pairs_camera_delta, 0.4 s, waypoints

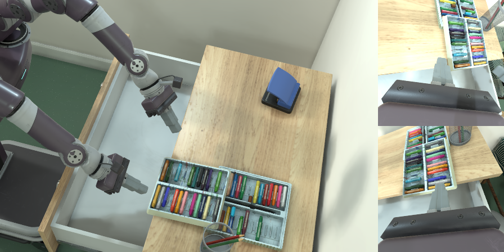R -130 173 1366, 74 48 48, -24 85 -47, 0. L -40 6 1461, 47 81 35, -50 57 -65, 0. Camera 1490, 7 -54 -84

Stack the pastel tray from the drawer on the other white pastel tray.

R: position x=-6 y=-31 z=+52 rotation rx=-3.2 ry=-1.9 rz=+1.7 | L: position x=-35 y=-24 z=+4 rotation rx=+3.8 ry=-7.5 rz=+2.9 grip=+1
